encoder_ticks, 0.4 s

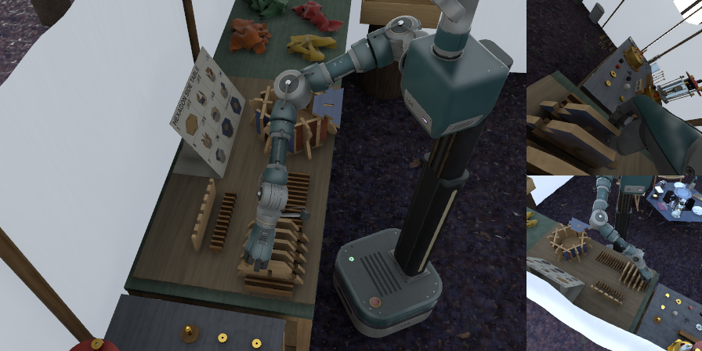R joints 70 12 -105 67 57 -29 12, 613 107 910, 18 -9 -98, 51 86 2, 8, tips 15 32 124, 24 56 125, 6 56 125, -10 40 65, -21 40 59. Torso joints 861. Base. Camera 802 784 2191, -19 -60 -78, -94 35 -4
2841,2180,857,2807,2695,1722,2186,8,15,32,124,24,56,125,6,56,125,-10,40,65,-21,40,59,861,0,0,2048

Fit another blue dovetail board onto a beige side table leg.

2877,2197,855,2855,2702,1697,2206,0,17,51,119,21,47,122,6,48,121,-10,40,60,-20,41,55,860,0,0,2048
